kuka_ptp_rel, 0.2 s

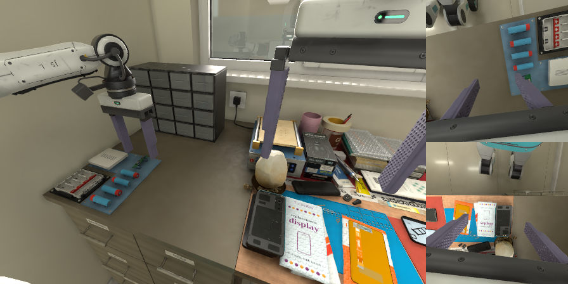R joints 138 10 -99 81 -44 98 -110, 372 -2 287, 0 0 -100, 0 100 0, 128. L joints 137 70 -125 97 -73 97 -151, 423 420 136, 1 -3 -100, -10 99 -3, 82. Torso joints 199. Base. Camera 149 41 429, 75 39 -53, 46 -89 0

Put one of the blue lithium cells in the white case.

R: PTP_REL {A1 0.08, A2 -0.07, A3 0.06, A4 -0.30, A5 0.07, A6 0.23, A7 -0.10}
L: PTP_REL {A1 -1.36, A2 7.87, A3 0.17, A4 1.07, A5 -5.21, A6 0.68, A7 -4.02}
SET_torso({t1 -1.6})
